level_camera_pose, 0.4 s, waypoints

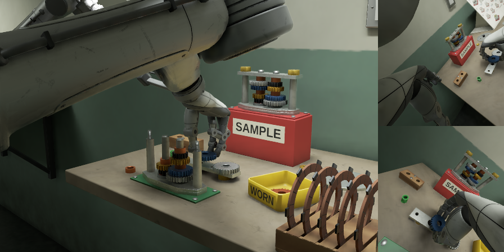R 31 257 857, 0 100 0, 70 0 72, 38, tips 14 24 134, 26 79 135, 7 79 134, -11 46 60. L -166 114 1059, 0 100 0, -92 0 -39, 104, tips 9 10 133, 25 -112 135, 6 -113 135, -11 -113 131. Camera 303, 0 23 97, 100 1 0
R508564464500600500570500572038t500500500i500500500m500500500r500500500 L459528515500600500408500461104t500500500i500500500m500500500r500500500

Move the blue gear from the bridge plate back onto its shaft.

R501548459500600500570500572024t501516496i499491498m500493498r500499500
